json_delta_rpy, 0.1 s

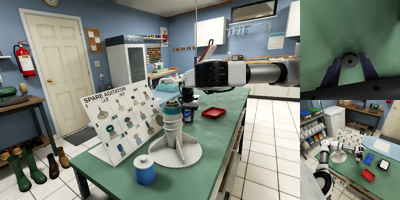R 707 98 18, 1 0 -100, 90 44 1, 40. Base. Camera 155 719 403, 80 -53 -29, -57 -81 -9

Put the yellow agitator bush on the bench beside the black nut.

{"arm": {"position": {"x": 0.0, "y": -0.1, "z": 13.4}}}
